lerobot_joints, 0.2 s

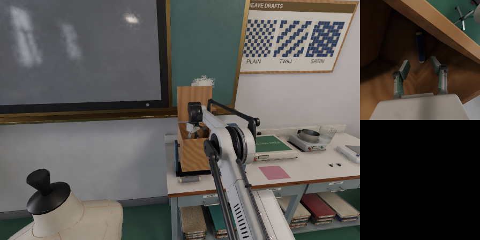R joints 0 65 98 1 91 139, 941 6 244, -1 2 -100, -65 76 2, 58. Torso joints 438. Base. Camera 72 189 800, 91 -10 -40, -11 -99 0
{"j1.pos": -0.1, "j2.pos": 65.1, "j3.pos": 98.1, "j4.pos": 0.9, "j5.pos": 90.7, "j6.pos": 139.3, "grip.pos": 46, "t1.pos": 437.9, "forward.pos": 0.0, "left.pos": 0.0, "turn_left.pos": 0.0}

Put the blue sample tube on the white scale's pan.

{"j1.pos": -0.3, "j2.pos": 65.0, "j3.pos": 99.8, "j4.pos": 1.0, "j5.pos": 90.6, "j6.pos": 148.1, "grip.pos": 46, "t1.pos": 437.9, "forward.pos": 0.0, "left.pos": 0.0, "turn_left.pos": 0.0}
